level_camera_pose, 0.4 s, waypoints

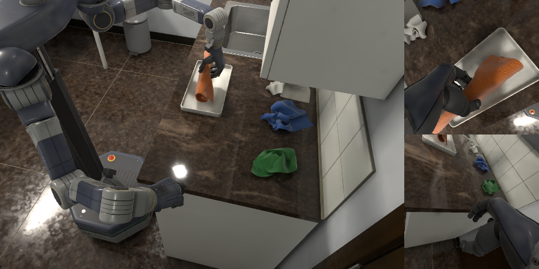R -74 758 350, 6 100 6, 74 -9 67, 49, tips 15 15 124, 24 79 125, 7 79 125, -10 40 66, -22 39 60. L 38 760 926, -56 82 14, -80 -57 19, 23, tips 16 -28 125, 21 -66 126, 4 -66 126, -12 -61 122, -28 -62 109. Base. Camera 1761, 3 79 62, 100 -3 0
R481690338506600506574491567049t500500500i500500500m500500500r500500500l500500500 L510690482444582514420443519023t500500500i500500500m500500500r500500500l500500500 B500500500

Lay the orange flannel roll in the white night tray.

R481690338506600507574491567050 L511690481444582511420443515008t499497499i500503499r500501500
